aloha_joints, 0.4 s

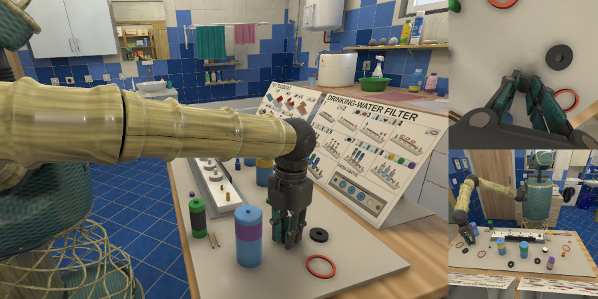R joints 140 57 29 94 -66 -73 -6, 735 -528 32, 0 0 -100, 42 -91 0, 23. Torso joints 475. Base. Camera 495 -935 431, 22 90 -37, 96 -26 -5
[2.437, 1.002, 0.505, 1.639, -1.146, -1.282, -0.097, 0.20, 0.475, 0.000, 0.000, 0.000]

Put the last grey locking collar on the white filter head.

[2.452, 1.001, 0.504, 1.642, -1.141, -1.293, -0.095, 0.18, 0.475, 0.000, 0.000, 0.000]
